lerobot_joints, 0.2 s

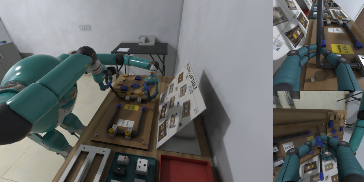R joints 125 68 -63 119 116 -67 -7, 414 1 207, 1 56 -83, 1 83 56, 9, tips 0 -13 144, 12 12 146, -12 14 146. L joints 91 59 -52 68 -45 69 -164, 625 105 72, -3 -87 -50, -100 3 0, 7, tips 0 12 145, 12 -12 146, -12 -12 146. Torso joints 348. Base. Camera 694 -573 563, -18 82 -55, 98 19 -4
{"right_j1.pos": 124.7, "right_j2.pos": 67.8, "right_j3.pos": -63.0, "right_j4.pos": 118.9, "right_j5.pos": 116.1, "right_j6.pos": -66.7, "right_j7.pos": -6.7, "right_grip.pos": 7, "right_thumb_x.pos": 0.0, "right_thumb_y.pos": -12.9, "right_thumb_z.pos": 144.4, "right_index_x.pos": 11.5, "right_index_y.pos": 11.5, "right_index_z.pos": 145.8, "right_middle_x.pos": -11.5, "right_middle_y.pos": 14.1, "right_middle_z.pos": 145.5, "left_j1.pos": 91.3, "left_j2.pos": 59.2, "left_j3.pos": -52.2, "left_j4.pos": 68.5, "left_j5.pos": -45.4, "left_j6.pos": 69.4, "left_j7.pos": -164.4, "left_grip.pos": 6, "left_thumb_x.pos": 0.0, "left_thumb_y.pos": 11.8, "left_thumb_z.pos": 145.4, "left_index_x.pos": 11.5, "left_index_y.pos": -12.3, "left_index_z.pos": 146.0, "left_middle_x.pos": -11.5, "left_middle_y.pos": -12.5, "left_middle_z.pos": 145.9, "t1.pos": 347.5, "forward.pos": 0.0, "left.pos": 0.0, "turn_left.pos": 0.0}

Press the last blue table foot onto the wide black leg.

{"right_j1.pos": 124.0, "right_j2.pos": 66.9, "right_j3.pos": -63.6, "right_j4.pos": 119.4, "right_j5.pos": 114.7, "right_j6.pos": -65.7, "right_j7.pos": -6.0, "right_grip.pos": 0, "right_thumb_x.pos": 0.0, "right_thumb_y.pos": 7.2, "right_thumb_z.pos": 134.4, "right_index_x.pos": 11.5, "right_index_y.pos": -3.7, "right_index_z.pos": 138.4, "right_middle_x.pos": -11.5, "right_middle_y.pos": -2.7, "right_middle_z.pos": 137.8, "left_j1.pos": 91.3, "left_j2.pos": 59.2, "left_j3.pos": -52.2, "left_j4.pos": 68.5, "left_j5.pos": -45.4, "left_j6.pos": 69.4, "left_j7.pos": -164.5, "left_grip.pos": 0, "left_thumb_x.pos": 0.0, "left_thumb_y.pos": -10.4, "left_thumb_z.pos": 134.2, "left_index_x.pos": 11.5, "left_index_y.pos": 4.3, "left_index_z.pos": 138.3, "left_middle_x.pos": -11.5, "left_middle_y.pos": 4.5, "left_middle_z.pos": 137.9, "t1.pos": 347.5, "forward.pos": 0.2, "left.pos": 0.1, "turn_left.pos": 0.0}
